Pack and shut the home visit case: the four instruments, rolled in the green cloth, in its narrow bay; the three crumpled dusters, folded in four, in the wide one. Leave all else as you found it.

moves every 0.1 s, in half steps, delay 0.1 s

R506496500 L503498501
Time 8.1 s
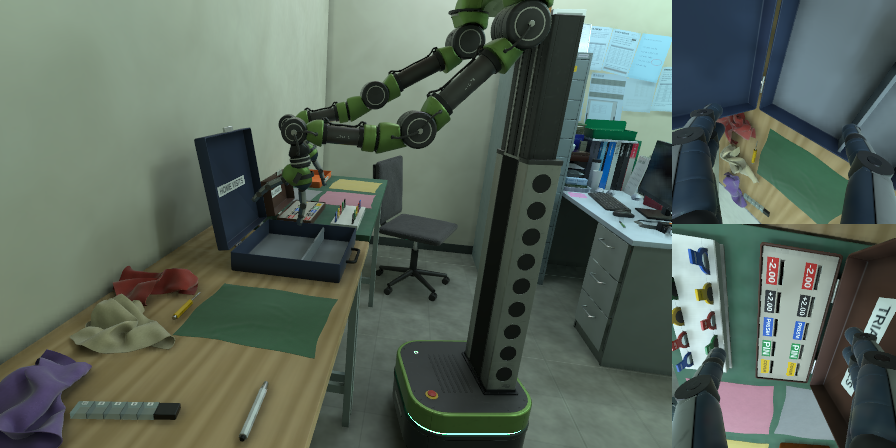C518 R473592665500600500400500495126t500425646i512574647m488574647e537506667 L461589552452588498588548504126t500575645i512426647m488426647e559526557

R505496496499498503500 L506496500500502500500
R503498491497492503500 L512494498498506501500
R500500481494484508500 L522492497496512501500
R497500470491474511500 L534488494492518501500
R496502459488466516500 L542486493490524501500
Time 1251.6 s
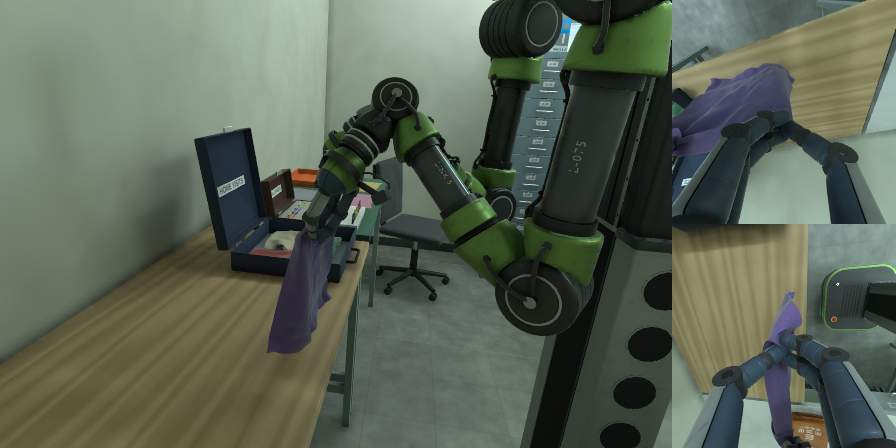C518 R502559464485599502598515487000t500494644i512503646m488503646e590561485 L495559418466593517447496415000t500506643i512498646m488499645e574561379

hold
hold
hold
R505502496 L505502496
R510506493 L512506492499500503500
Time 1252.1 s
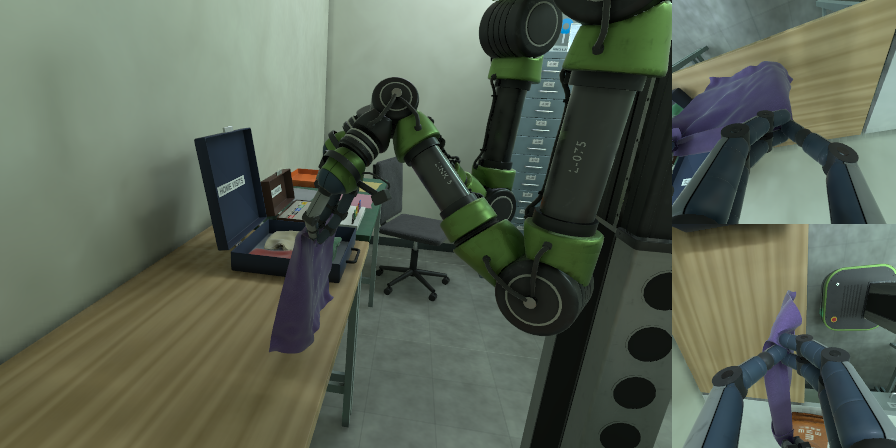C518 R502559464485599502598515487000t500494644i512503646m488503646e590561485 L495559418466593517447496415000t500506643i512498646m488499645e574561379

R520512485 L522512485
R531518478499500498500 L533518477
R541522470 L540522468501498504500
R546526467501500496500 L547526464
R548530466 L550530465501498504500
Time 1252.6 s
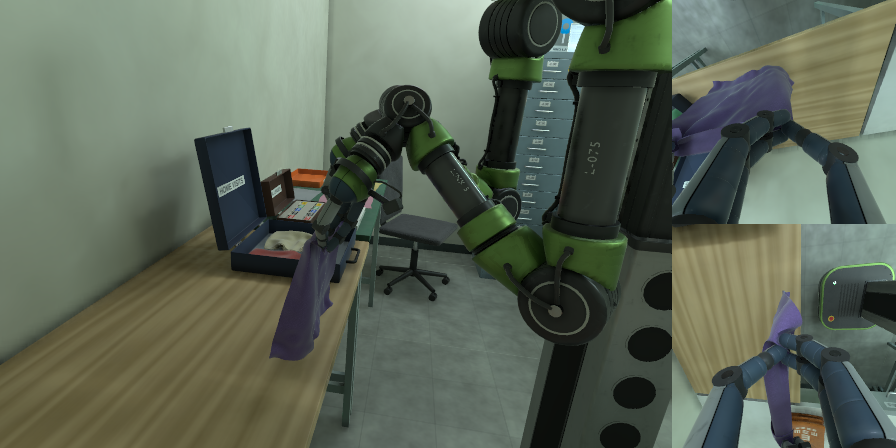C518 R507562461486599502598514487000t500494644i512503646m488503646e593561487 L500561414465592517447495415000t500506643i512498646m488499645e579561373

R547532468501500496500 L549532468
R543532478499500496500 L543534478499500504500
R536532489499500496500 L538532488
R530532501499500496500 L532532500
R525532511499500496500 L526532509
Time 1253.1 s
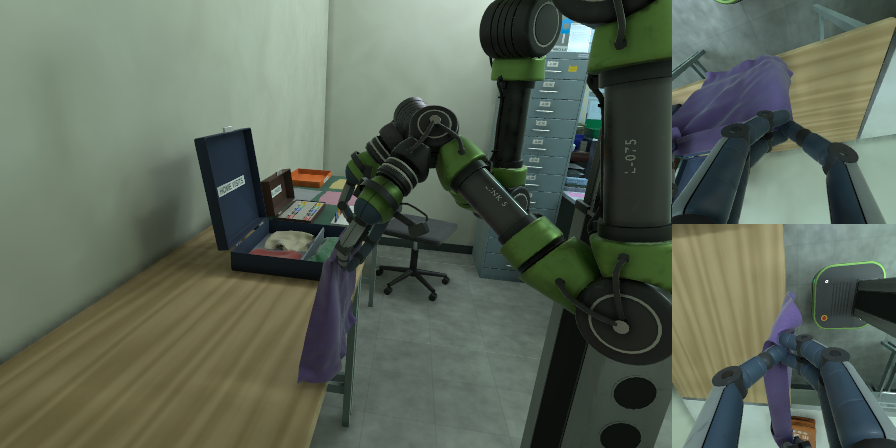C518 R515568456488599502598512487000t500494644i512503646m488503646e600561491 L508568409462591517447494415000t500506643i512498646m488499645e591559361

R522534516499502496500 L521534514
R521534521501502496500 L520534517499500498500
R521532521501502496500 L521532519
R521532521 L521532521
R519530521499504498500 L521532521499498496500
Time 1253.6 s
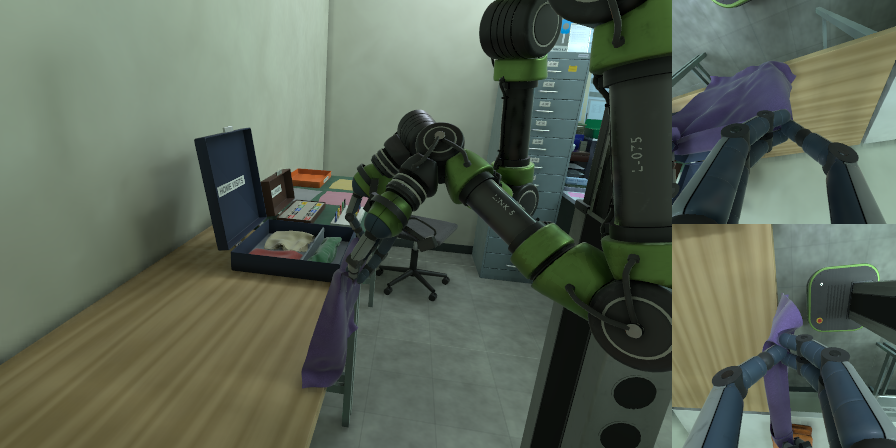C518 R520575459491600502599509486000t500494644i512503646m488503646e607560495 L513574412463591517447494415000t500506643i512498646m488499645e592557356

R519532521499504498500 L521532521
R519532521499504498500 L519532519500498494500
R517534522499504498500 L517534520
R515538520500504500500 L514538517501500496500
R510540518501506502500 L512540517499500496500
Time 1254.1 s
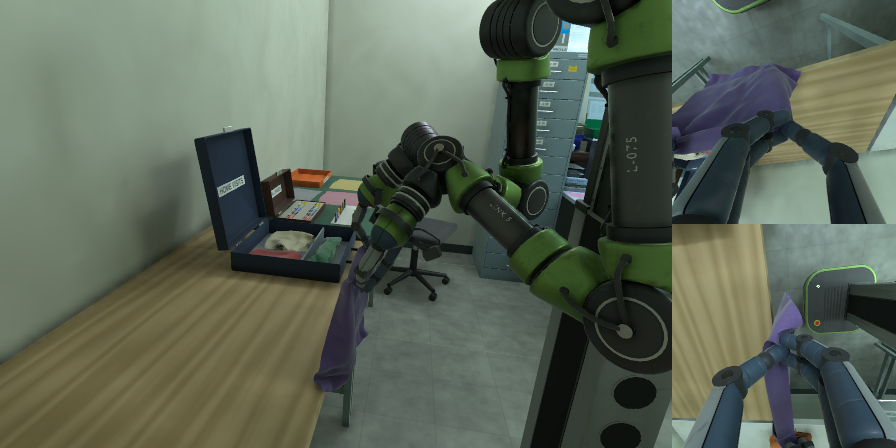C518 R523581463493600501598507484000t500494644i512503646m488503646e614558498 L516580417465592517447495415000t500506643i512498646m488499645e590557354

R507542517501504504500 L507544515499500496500
R505544517501504504500 L505544515498500494500
R504546518501504504500 L502544514
R501546516501504504500 L500544515499500496500
R497544516502504506500 L498544513499498496500
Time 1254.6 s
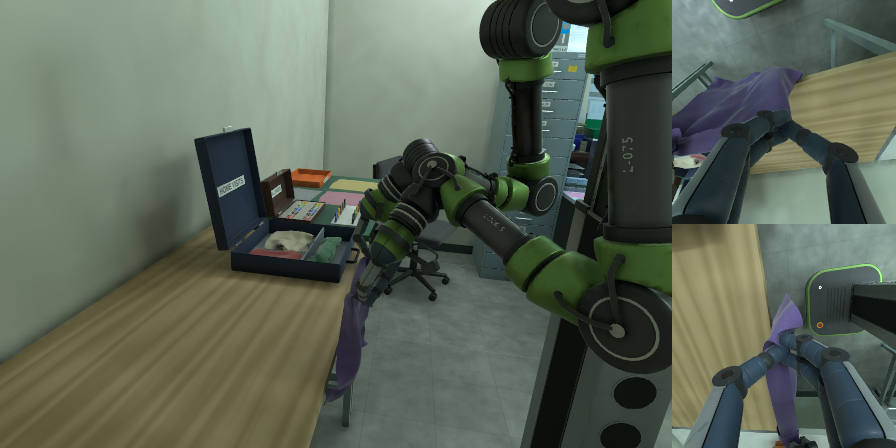C518 R524589467491600502598509481000t500494644i512503646m488503646e620556501 L518589420468593516447496415000t500506643i512498646m488499645e589558355

R494542514 L494542514498498494500
R490540514502504506500 L489540512498498494500
R488538514 L487538512500500494500
R488536514501502504500 L487536511500500494500
R489530512501502504500 L488532510500500494500
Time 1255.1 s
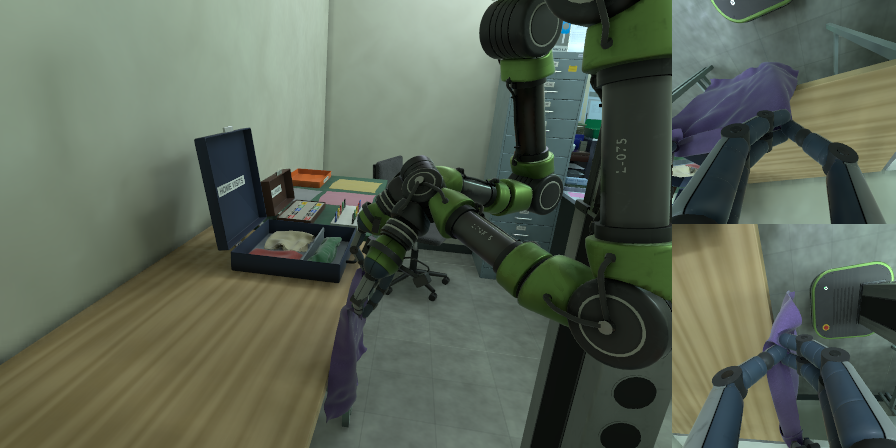C518 R522597469488599503597512479000t500494644i512503646m488503646e623555501 L516597423471594516447498415000t500506643i512498646m488499645e588558357

R492524509 L491524505
R495516506 L494518502
hold
R499506503 L500506500
L500502500
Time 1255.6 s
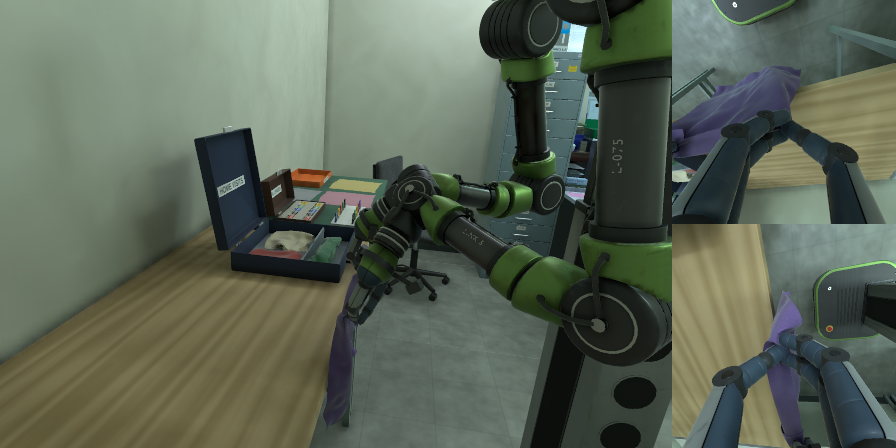C518 R521601471487599503597513478000t500494644i512503646m488503646e624555501 L514601424473595516447499415000t500506643i512498646m488499645e587559360

hold
hold
hold
hold
R502500499
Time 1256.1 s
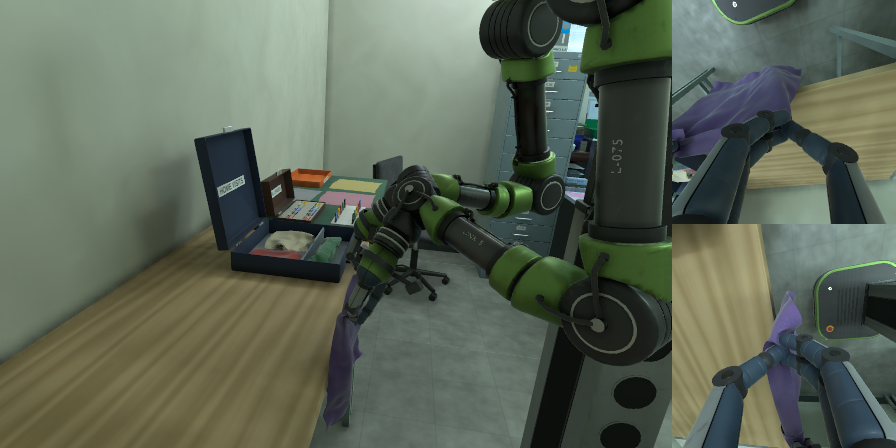C518 R521602471487599503597513478000t500494644i512503646m488503646e624555500 L514601424473595516447499415000t500506643i512498646m488499645e587559360

hold
hold
hold
hold
hold
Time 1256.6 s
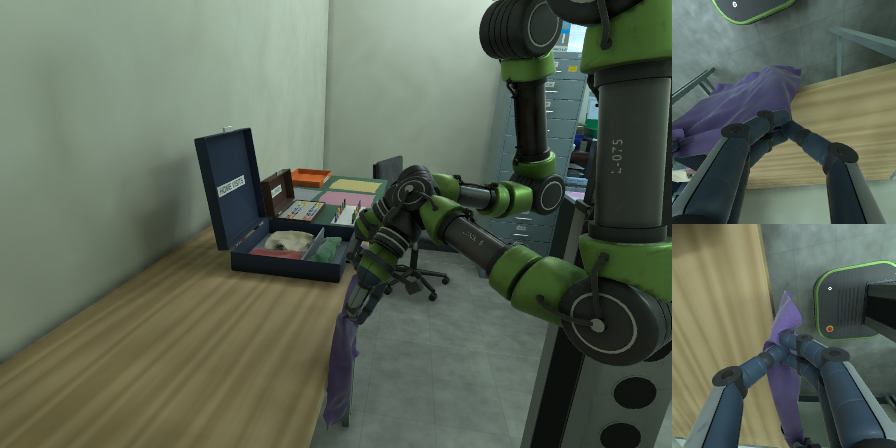C518 R521601471487599503597513478000t500494644i512503646m488503646e624555501 L514601424473595516447499415000t500506643i512498646m488499645e587559360

hold
hold
hold
hold
hold
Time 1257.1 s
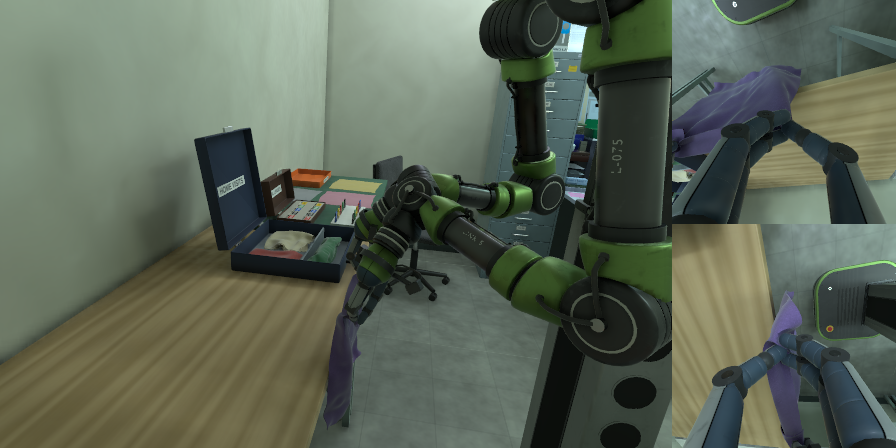C518 R521601471487599503597513478000t500494644i512503646m488503646e624555501 L514601424473595516447499415000t500506643i512498646m488499645e587559360

hold
hold
hold
R499502503 L497502499
R495504504 L496504499499498498500
R491506505 L490508503
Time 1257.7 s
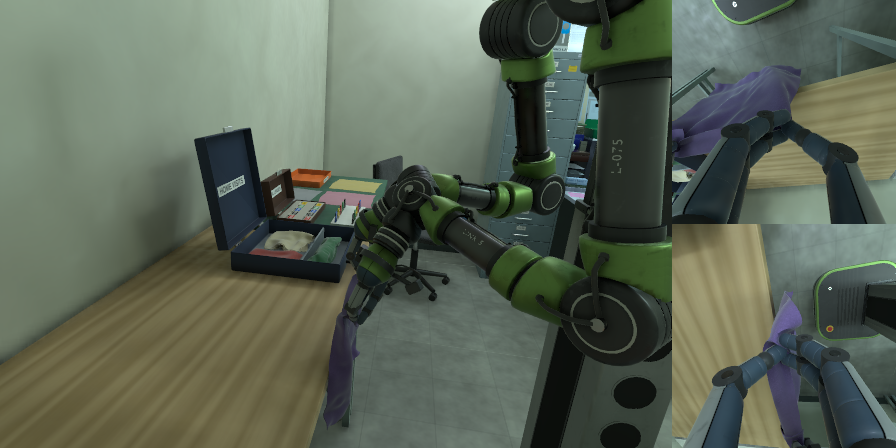C518 R521602471487599503597513478000t500494644i512503646m488503646e624555501 L514601424473595516447499415000t500506643i512498646m488499645e587559360

R485510507500502500500 L485512505499500496500
R480512509 L479514507498500494500
R476516510 L473516508
R472516511500502500500 L471516509498498494500
R472516511499502498500 L469518510
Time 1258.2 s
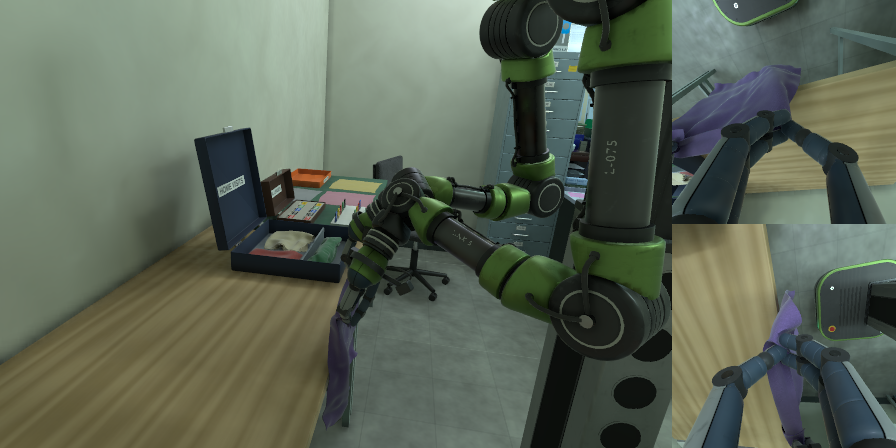C518 R517604472487599503597513478000t500494644i512503646m488503646e622556498 L510603426476596515447500415000t500506643i512498646m488499645e585560364

R470516512 L469518510498500494500
R468514510501502497500 L468516510498500494500
R468514510501502497500 L465516509498500494500
R463512510 L463514508498498494500
R463514510499500498500 L463514508498498492500
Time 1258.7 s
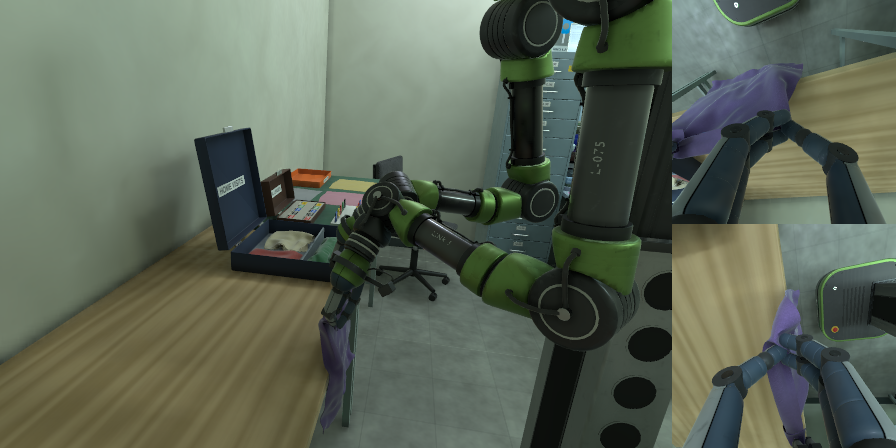C518 R510607475489599503596511476000t500494644i512503646m488503646e616558494 L503607428480597514447502415000t500506643i512498646m488499645e581561371

R461512508499500496500 L463512508
R459512509 L461512508498500492500
R457510509 L458514507498500494500
R454510508499500498500 L454512506498500494500
R450510508499500498500 L451512505498500494500
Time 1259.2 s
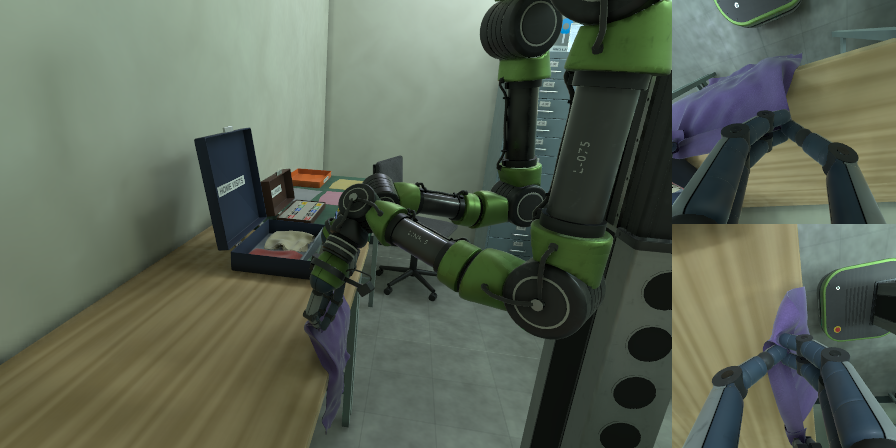C518 R503609476491600502597509476000t500494644i512503646m488503646e610560491 L496609430485598513447503415000t500506643i512498646m488499645e576561377

R447510506499500496500 L447510504498500494500
R445510505 L444510503498500494500
R443508506501498496500 L442510504498498494500
R441508506 L442508504498498494500
R441508506499498498500 L440508504498498494500
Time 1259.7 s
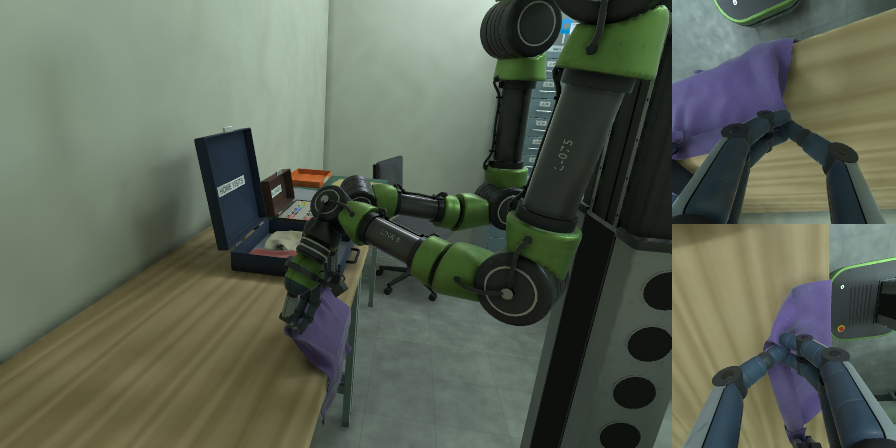C518 R492611478494600502597506477000t500494644i512503646m488503646e599561488 L485611431489599513447505415000t500506643i512498646m488499645e568561383

R441508506499500498500 L440508504498500494500
R441506506499500498500 L442508502498500494500
R440506504499500498500 L442508502498500494500
R440504504499498498500 L442508502
R440504504499498498500 L440506504499500496500
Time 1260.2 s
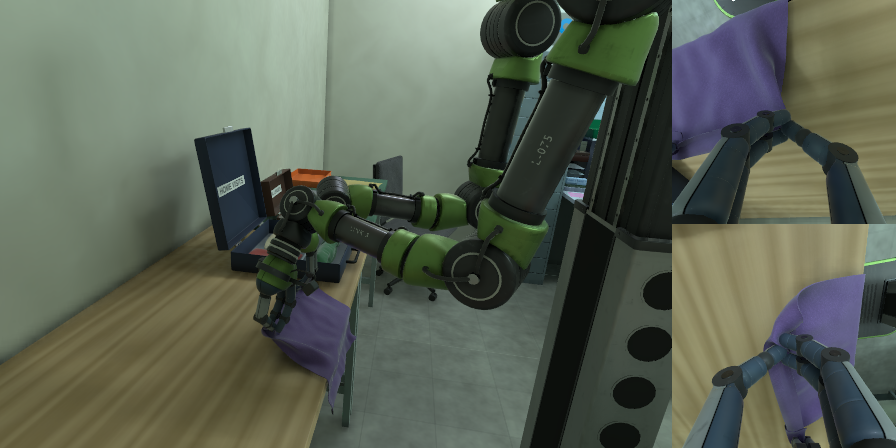C518 R480613479496600501597504477000t500494644i512503646m488503646e587561486 L473613433493599512447506415000t500506643i512498646m488499645e558559390

R440502504 L442504504
R440502504499500498500 L442502502
R442500504499500498500 L442502502499498498500
R443500506 L442500502
R443498506499498498500 L442500504
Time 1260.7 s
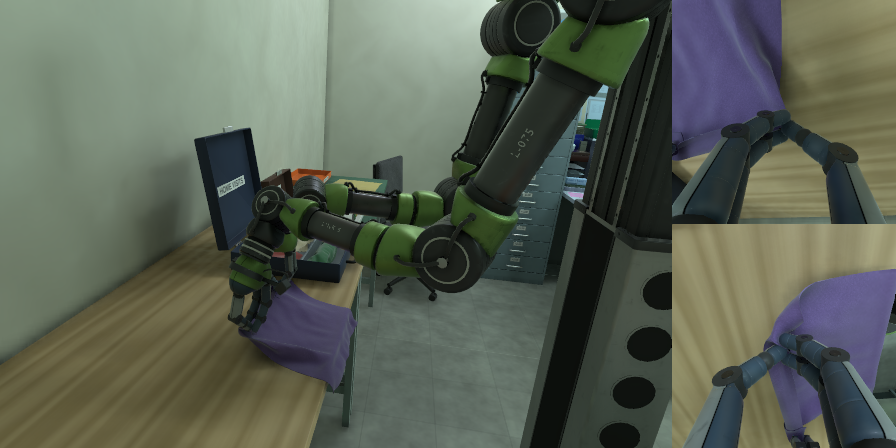C518 R468614480498600501598502478000t500494644i512503646m488503646e574560484 L461614433495599511448507415000t500506643i512498646m488499645e548556395

R441500506 L442500504499500498500
R441498506 L442500504
R442500504502500499500 L442500504
R445498505501500497500 L444500503
R447498504 L446498502500500500500
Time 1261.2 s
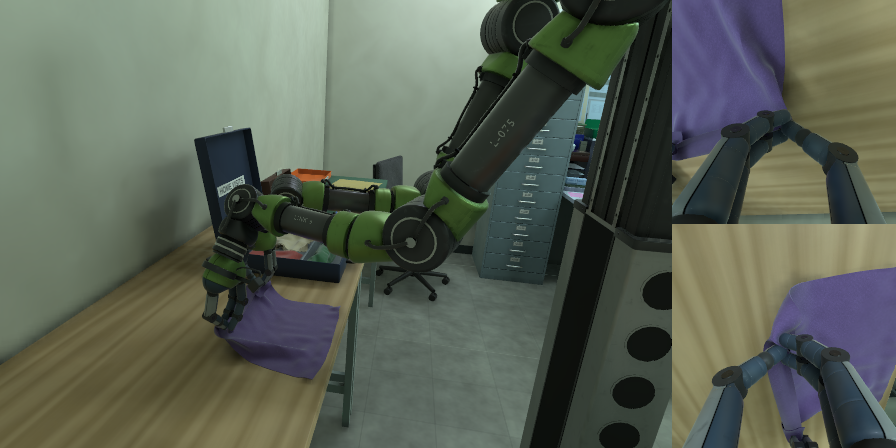C518 R457614481499600500598501479000t500494644i512503646m488503646e562556484 L449614435497599511448508415000t500506643i512498646m488499645e537550400

R451494503 L451496503
R455494504500498500500 L454494502
R459492503 L459492503500500500500
R459490504 L461492502
R461490504 L461490502
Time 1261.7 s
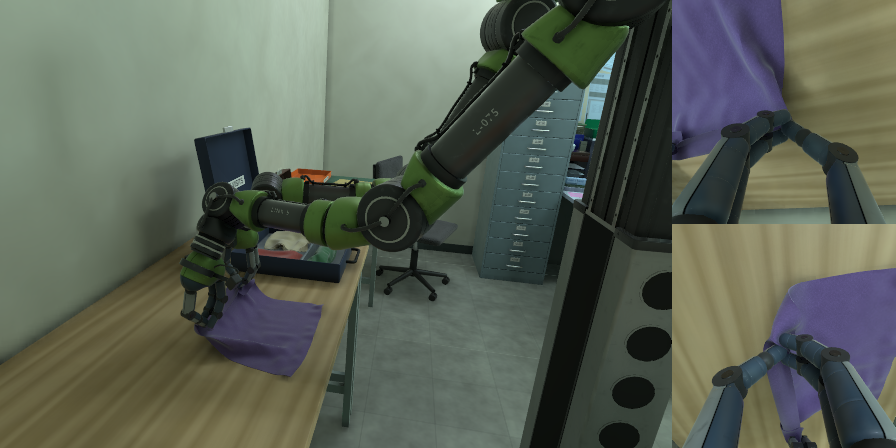C518 R447614481501600501598499480000t500494644i512503646m488503646e551552483 L439614435497599511448508415000t500506643i512498646m488499645e527544403

R461490504 L463490501
R465490503501498502500 L465490501
R469492501 L471492501
R477492501 L477494501
R485494500 L485494500
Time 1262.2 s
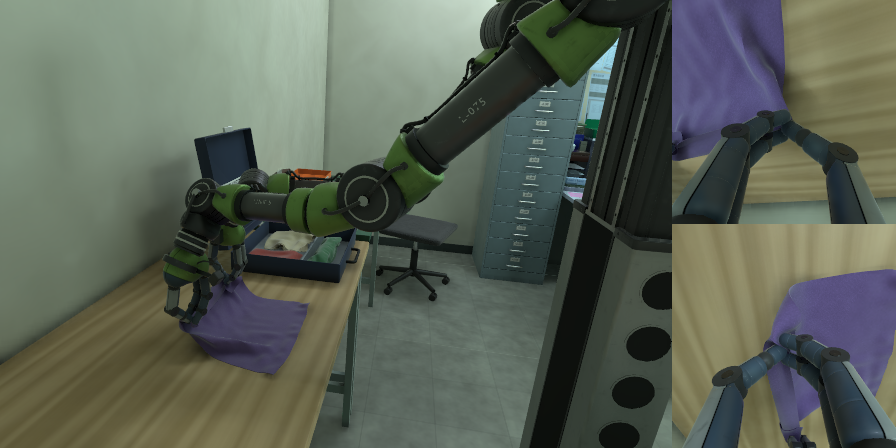C518 R439612482500600501598500481000t500494644i512503646m488503646e543547483 L432612436497599511448508415000t500506643i512498646m488499645e519538406

R494496502500500500500
L499496498
hold
R502498499
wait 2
R500500500 L500500500500502500500
R498502501501500502500 L498502501498508501500
